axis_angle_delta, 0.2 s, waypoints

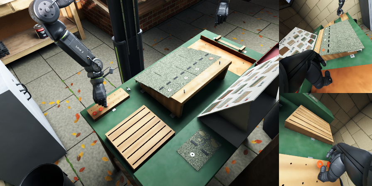R 307 -464 877, 0 1 -100, 87 -49 0, 16, tips 14 19 90, 14 59 91, 5 36 62, -8 34 55, -18 33 50. L 388 302 1021, 0 0 -100, -51 86 0, 8, tips 14 -25 90, 15 -54 92, 5 -36 62, -9 -34 55, -18 -33 50. Base. Camera 899 -661 1625, -53 37 -76, 64 76 -8

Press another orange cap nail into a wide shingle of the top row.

right position: 0.0 -0.1 -0.1; rotation: -0.98 0.12 -0.18 0.3; gripper: 1.6; thumb: 0.0 0.0 0.1; index: 0.0 0.0 0.0; middle: 0.0 0.0 0.0; little: 0.0 0.0 0.0
left position: 0.0 0.0 0.0; rotation: -1.00 0.05 -0.06 0.1; thumb: 0.0 0.0 0.0; index: 0.1 0.0 0.0; middle: 0.0 0.0 0.0; ring: 0.0 -0.1 0.0; little: 0.0 0.0 0.0
base: 0.0 0.0 0.0
